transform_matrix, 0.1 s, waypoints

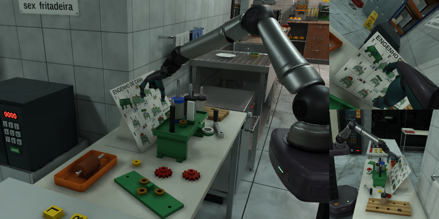R 546 -507 958, 3 -15 -99, 94 -34 8, 81, tips 15 -1 124, 24 95 125, 6 95 126, -10 40 66, -22 39 59. Base. Camera 418 806 1380, 5 -94 -34, -100 -6 1
matrix: 0.348 0.937 0.029 0.546 0.929 -0.340 -0.147 -0.507 -0.128 0.078 -0.989 0.958; gripper: 0.081; thumb: 0.015 -0.001 0.124; index: 0.024 0.095 0.125; middle: 0.006 0.095 0.126; ring: -0.010 0.040 0.066; little: -0.022 0.039 0.059
base: 0.000 0.000 0.000

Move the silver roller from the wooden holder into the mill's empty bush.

matrix: 0.355 0.935 0.008 0.522 0.932 -0.353 -0.087 -0.551 -0.078 0.039 -0.996 0.965; ring: -0.010 0.040 0.065; little: -0.021 0.039 0.060
